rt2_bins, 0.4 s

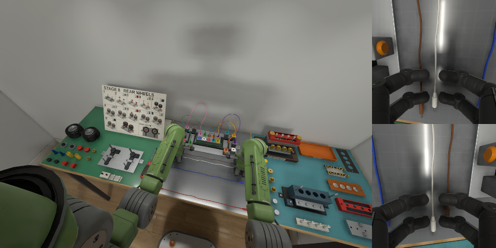R 519 -192 865, 14 0 -99, 99 0 14, 12, tips 18 -14 130, 18 14 131, -18 14 130, -18 -14 131. L 526 148 866, 14 0 -99, -99 2 -14, 12, tips 18 14 131, 18 -14 131, -18 -14 131, -18 14 131. Base. Camera 110 16 1630, 65 14 -75, 21 -98 0

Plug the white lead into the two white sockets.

0 127 128 116 128 129 129 231 128 128 128 128 128 128 128 128 128 128 128 128 128 128 117 128 128 128 231 128 128 128 128 128 128 128 128 128 128 128 128 128 128 128
